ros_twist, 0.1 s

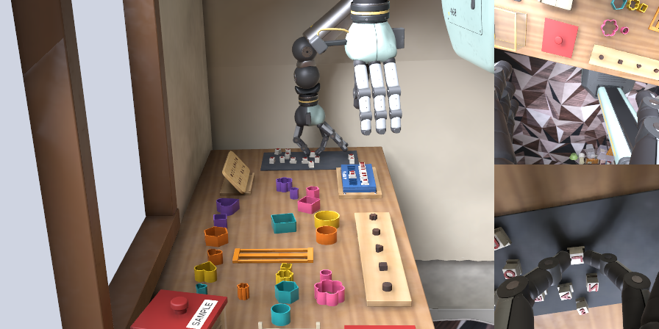R 360 -597 25, -5 1 -100, -97 23 5, 11, tips 0 -15 144, 23 99 133, 0 14 146, -23 99 131. L 417 356 409, 0 0 -100, 0 -100 0, 126, tips 0 76 145, 23 -74 147, 0 -74 147, -23 -74 147. Base. Camera 688 1465 726, -6 -94 -33, -100 8 -5

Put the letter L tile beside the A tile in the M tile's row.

right_twist: {linear: {x: 0.001, y: 0.000, z: 0.040}, angular: {x: 0.00, y: 0.00, z: 0.00}}
right_gripper: {position: 0.000}
right_thumb: {thumb_x: 0.000, thumb_y: 0.000, thumb_z: 0.000}
right_index: {index_x: 0.000, index_y: -0.019, index_z: 0.008}
right_middle: {middle_x: 0.000, middle_y: 0.000, middle_z: 0.000}
right_ring: {ring_x: 0.000, ring_y: -0.020, ring_z: 0.014}
left_twist: {linear: {x: 0.000, y: 0.000, z: 0.000}, angular: {x: 0.00, y: 0.00, z: 0.00}}
left_gripper: {position: 0.126}
left_thumb: {thumb_x: 0.000, thumb_y: 0.000, thumb_z: 0.000}
left_index: {index_x: 0.000, index_y: 0.000, index_z: 0.000}
left_middle: {middle_x: 0.000, middle_y: 0.000, middle_z: 0.000}
left_ring: {ring_x: 0.000, ring_y: 0.000, ring_z: 0.000}
cmd_vel: {linear: {x: 0.000, y: 0.000}, angular: {z: 0.00}}
